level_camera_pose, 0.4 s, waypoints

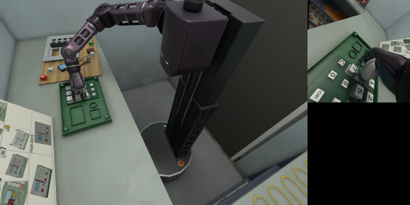R -325 594 542, -1 100 -1, 40 -1 -92, 16, tips 14 20 104, 14 58 105, 5 38 53, -9 36 47, -18 35 42. Base. Camera 1501, 5 77 64, 100 -7 0
R419648385499600499540499408016t500500500i500500500m500500500r500500500l500500500 B500500500

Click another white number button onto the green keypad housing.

R415637396499600500508500400017t499499500i499501500m500499507r500499506l500498505
